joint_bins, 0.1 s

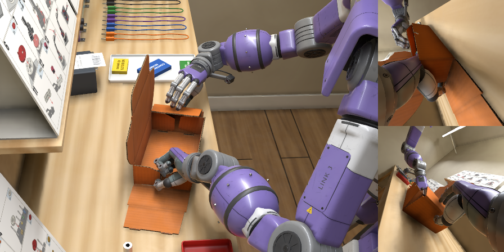R joints 39 34 -28 65 134 -73 -120, 466 -128 68, 29 74 -60, -7 64 76, 42, tips 15 21 123, 21 77 125, 4 78 125, -12 80 121. L joints 31 41 -52 110 1 -34 -29, 462 103 16, 77 20 -61, -19 98 9, 0, tips 18 -40 106, 19 -54 107, 7 -45 63, -10 -43 56. Torso joints 482. Base. Camera 176 978 909, 18 -76 -62, -97 -26 4

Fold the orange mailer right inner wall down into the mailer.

123 132 127 146 118 146 132 133 128 128 128 128 130 128 128 128 128 128 128 128 128 128 128 128 128 128 128 0 128 128 128 128 128 128 128 128 128 128 128 128 128 128 128 128
